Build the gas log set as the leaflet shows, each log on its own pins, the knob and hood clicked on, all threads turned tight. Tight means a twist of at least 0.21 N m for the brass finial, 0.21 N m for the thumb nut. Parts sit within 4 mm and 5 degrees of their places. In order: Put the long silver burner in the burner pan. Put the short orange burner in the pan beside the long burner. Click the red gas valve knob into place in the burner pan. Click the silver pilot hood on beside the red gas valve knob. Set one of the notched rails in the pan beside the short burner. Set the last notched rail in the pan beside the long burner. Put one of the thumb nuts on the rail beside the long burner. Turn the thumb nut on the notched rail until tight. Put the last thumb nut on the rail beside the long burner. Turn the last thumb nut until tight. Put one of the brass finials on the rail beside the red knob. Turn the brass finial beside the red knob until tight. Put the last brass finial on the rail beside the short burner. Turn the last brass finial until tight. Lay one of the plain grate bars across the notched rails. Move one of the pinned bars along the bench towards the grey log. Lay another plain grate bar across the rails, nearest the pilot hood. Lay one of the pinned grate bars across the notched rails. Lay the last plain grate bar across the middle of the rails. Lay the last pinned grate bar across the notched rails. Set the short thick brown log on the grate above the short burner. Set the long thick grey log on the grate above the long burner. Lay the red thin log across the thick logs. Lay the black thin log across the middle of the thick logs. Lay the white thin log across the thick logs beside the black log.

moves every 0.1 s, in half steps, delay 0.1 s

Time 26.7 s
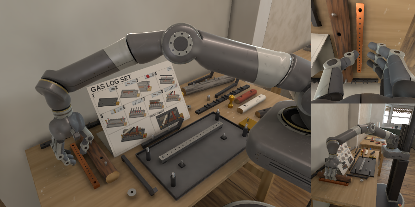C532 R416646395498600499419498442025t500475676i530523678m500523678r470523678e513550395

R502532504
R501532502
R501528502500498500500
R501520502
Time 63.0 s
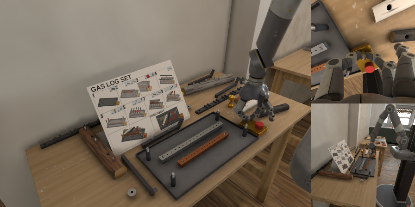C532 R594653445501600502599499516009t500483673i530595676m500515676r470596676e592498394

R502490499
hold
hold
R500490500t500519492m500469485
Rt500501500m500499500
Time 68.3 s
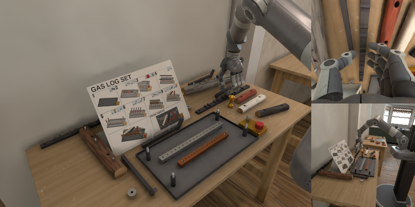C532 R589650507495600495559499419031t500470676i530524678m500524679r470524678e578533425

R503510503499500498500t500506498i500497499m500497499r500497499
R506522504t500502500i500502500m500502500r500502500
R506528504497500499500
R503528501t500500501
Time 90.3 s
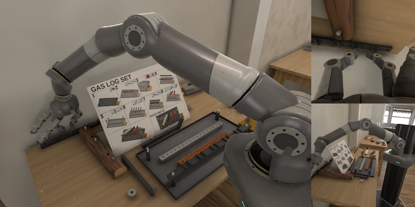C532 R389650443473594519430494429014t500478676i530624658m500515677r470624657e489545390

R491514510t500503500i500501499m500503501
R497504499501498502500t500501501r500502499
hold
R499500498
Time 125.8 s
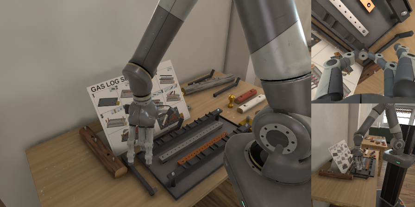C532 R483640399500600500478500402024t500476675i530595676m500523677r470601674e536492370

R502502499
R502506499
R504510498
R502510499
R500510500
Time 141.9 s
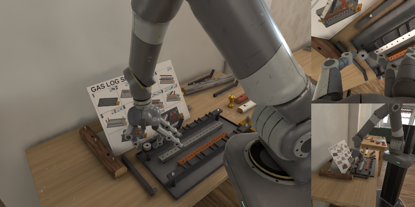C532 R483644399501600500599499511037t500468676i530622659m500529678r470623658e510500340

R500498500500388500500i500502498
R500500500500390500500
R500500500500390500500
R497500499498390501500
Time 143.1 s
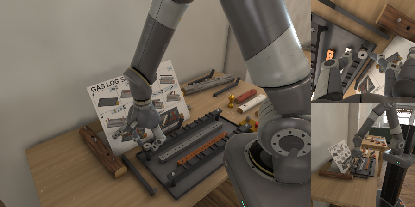C532 R482643399499600500405499530037t500468676i530624657m500529678r470624657e527494363

R502500499498390501500
R500500500500390500500
R500500500500390500500
R500500500500388500500t500502500m500498500
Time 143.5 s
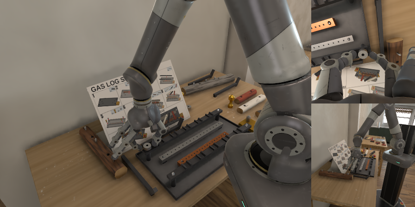C532 R482643399500600499415499447037t500468676i530624657m500529678r470624657e530494368

R500500500500388500500t500506500m500495500
R500500500500390500500
R500500500500424500500t500506500m500495500
R500500500500470500500t500506500m500495500
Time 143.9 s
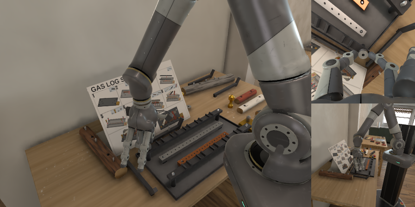C532 R482643399500600500475500403028t500474676i530624657m500524678r470624657e533494372

Rt500506500m500499500
Rt500502499m500498499
R500500500500504500500t500507497i500497503m500489496r500497503
R500500500500536500500t500512495i500493506m500479492r500494505
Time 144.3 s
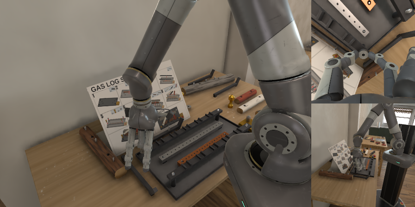C532 R482643399500600500477500403025t500476676i530625657m500524678r470624657e533494372

R500500500500582500500t500515494m500475490r500493506
R500500500500606500500i500492506r500492506
R500500500500610500500i500492506r500492506
R500498500500612500500i500492506m500477491r500492506
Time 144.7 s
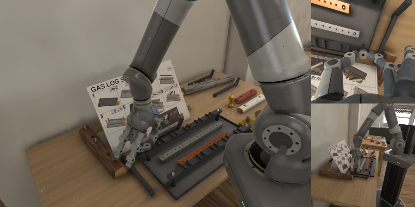C532 R482644399500600499424499435022t500477676i530616664m500522678r470616663e531494370

R500498500500612500500i500492505r500492505
R498500501500610500500t500515494i500492505r500492505
R498500501500612500500i500492505r500492505
R498498501500612500500i500492505r500492505
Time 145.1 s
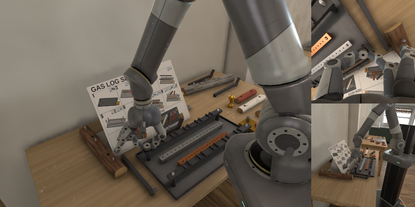C532 R482644399499600500404499527022t500476676i530605671m500521678r470606671e527494363

R498498501500612500500r500492504
R498500501500612500500r500493504
R498500501500610500500
R498498501502610499500r500496502
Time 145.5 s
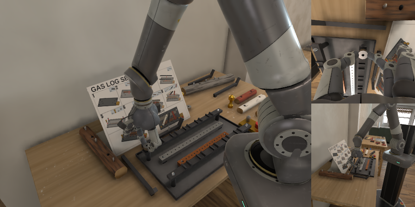C532 R483644399499600500459500591022t500476676i530600675m500521677r470598675e523495358

R498500501502612499500
R499500503500612500500
R499498503500610500500
R499500503500610500500
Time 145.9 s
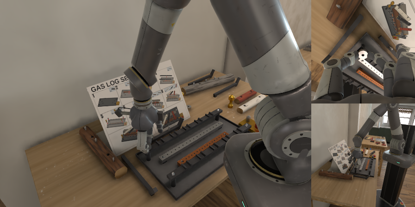C532 R483644399500600501543500590022t500476676i530600675m500521678r470595677e519496351

R499500503500612500500
R499500503500612500500
R499500503500612500500t500514495m500480493
R499500503502612499500t500506498m500491497e472518464
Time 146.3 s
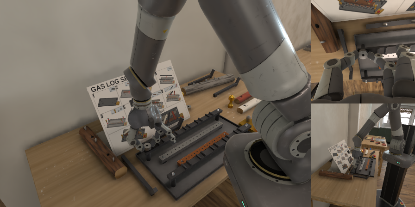C532 R483644399500600500597500526022t500476676i530600675m500521678r470595676e513499343

R499500503501610497500t500499500m500500499
R499500503500576500500t500498500m500501500
R501500502500530500500t500497500m500502500
Rt500496500m500502500
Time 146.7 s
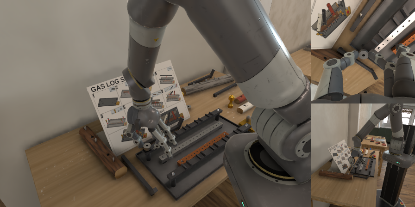C532 R482644399501600500595499470027t500474676i530600675m500524678r470595676e508502337

R500500500t500494500i500509494m500504500r500511494
Ri500514491m500504500r500517491
Rt500497500i500515490r500520488
R502500499500474500500i500516489r500516489
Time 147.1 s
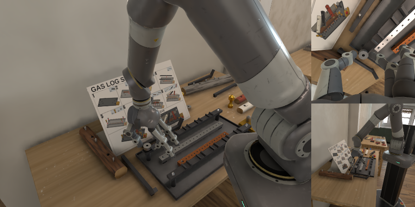C532 R482644399501600500595499470036t500469676i530611667m500528678r470610668e508502337

R502500499500428500500i500512491r500513490
R501500502500398500500i500508493r500509492
R501500502500388500500i500504496r500506495
R500500500500388500500
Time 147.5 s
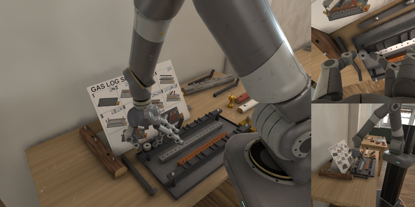C532 R483644399501600501592499538036t500469676i530621660m500529678r470623658e514498345

R500500500498388501500i500505496
R500498500498388501500i500505496
R500498500500388500500
R502500499500388500500
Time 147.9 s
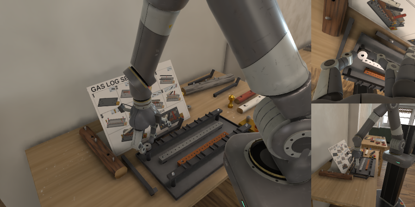C532 R482644400500600501540499592036t500469676i530623659m500529678r470624657e518496351

R500500500500388500500
R500500500498390501500
R500500500498390501500
R500500500500388500500
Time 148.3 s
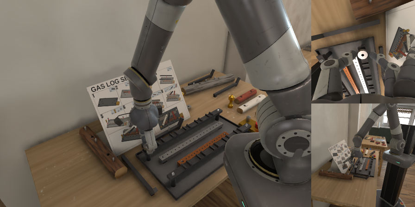C532 R482644399499600500446500584037t500469676i530625657m500529678r470624657e524494359

R500500500500388500500
R500500500500388500500
R500498500500388500500
R500498500500390500500
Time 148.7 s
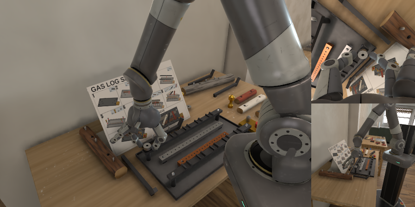C532 R482644399499600500403499523037t500469676i530625657m500529678r470624657e527494363

R502500499498390501500
R500500500498388501500
R501500502500388500500
R500500500500388500500t500505500m500495500
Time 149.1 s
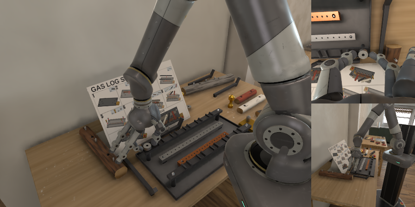C532 R482644399500600499427499432037t500469676i530625657m500529678r470624657e532494370

R500500500500388500500
R500500500500414500500t500505500m500495500
R500500500500462500500t500505500m500495500
Rt500505500m500500499
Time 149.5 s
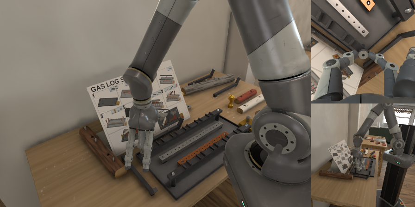C532 R482644399500600499479499402027t500474676i530625657m500524678r470624657e534494373

R500500500500500500500t500505500m500501500
Rt500502499m500494498
Rt500507497i500497503m500484495r500495504
R499500498500528500500t500512495i500493506m500476491r500493506
R500500500500574500500t500514495i500493506m500475491r500492506
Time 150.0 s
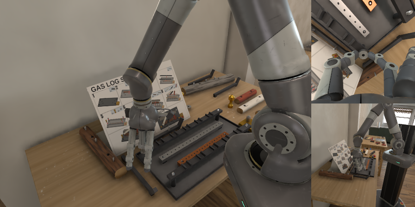C532 R482644399500600499471499404022t500476675i530622659m500522678r470621660e533494373

R500500500500604500500i500492506r500492506
R500500500500610500500t500514495i500492506m500477491r500492506
R501500502500612500500i500492506r500492505
R501500502500612500500i500492505r500492505
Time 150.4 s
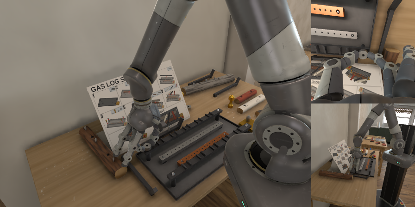C532 R482644399499600499410499457022t500476675i530613667m500522678r470611667e530494368

R501500502500612500500i500492505r500492505
R499500503500612500500i500493504r500492505
R499500503499612498500i500492504r500492505
R499500503499612498500r500492504
